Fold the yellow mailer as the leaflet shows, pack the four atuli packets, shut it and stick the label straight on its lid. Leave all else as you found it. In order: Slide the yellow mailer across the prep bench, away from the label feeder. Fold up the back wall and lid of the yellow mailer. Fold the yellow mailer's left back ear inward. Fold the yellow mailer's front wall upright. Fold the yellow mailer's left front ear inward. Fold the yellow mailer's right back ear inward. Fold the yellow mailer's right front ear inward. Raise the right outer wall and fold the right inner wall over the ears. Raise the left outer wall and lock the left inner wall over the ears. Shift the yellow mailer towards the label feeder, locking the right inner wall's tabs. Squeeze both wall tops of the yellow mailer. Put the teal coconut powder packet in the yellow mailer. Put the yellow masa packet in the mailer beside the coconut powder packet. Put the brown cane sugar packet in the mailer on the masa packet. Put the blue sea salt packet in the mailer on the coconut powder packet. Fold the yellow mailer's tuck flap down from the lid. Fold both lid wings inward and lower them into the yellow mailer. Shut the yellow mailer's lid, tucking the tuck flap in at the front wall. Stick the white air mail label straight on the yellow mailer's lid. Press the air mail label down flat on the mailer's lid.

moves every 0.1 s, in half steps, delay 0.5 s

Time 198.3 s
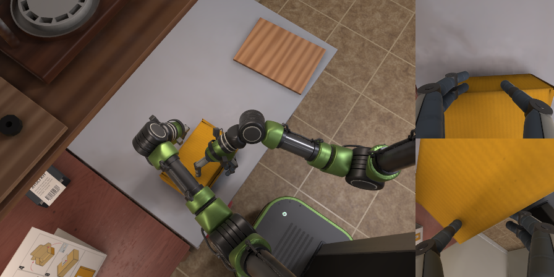C571 R506788314489594467597518518081t500449645i512548647m488547647e611750308 L470787338497600503570500572054t500536646i512465646m488465646e517732258

R500458504506496509500t500509500i500492500m500491500 L357486445510536566500t500490497i500508498m500508498
R499440516509492513500t500512500i500488500m500488500 L359480439504538569500t500500501i500501501m500501501
R497436538508482514500t500511500i500488500m500488500 L364474430500542571500t500496499i500503500m500503500
R496444566502470515500t500512500i500488500m500488500 L368470424494546572500t500490497i500508498m500507498
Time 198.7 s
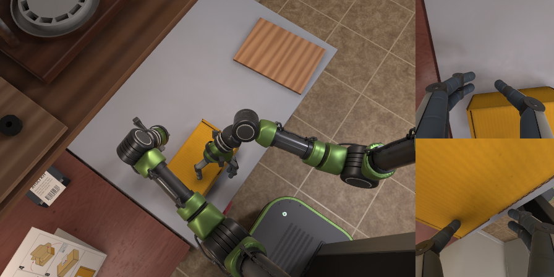C571 R507792313495593463598512517083t500448645i512548647m488549646e609750309 L449784332473595514577513563034t500526645i512475646m488474646e514732254

R495450589501458517500t500512500i500488500m500488500 L375466414488550575500t500499500i500501500m500501500
R497452602499454521500t500512500i500488500m500488500 L379464407480552577500t500504502i500498501m500499501
R500448604500452526500t500512500i500488500m500488500 L388462396471556579500
R503444604501454529500t500512500i500489500m500489500 L399464384461562580500
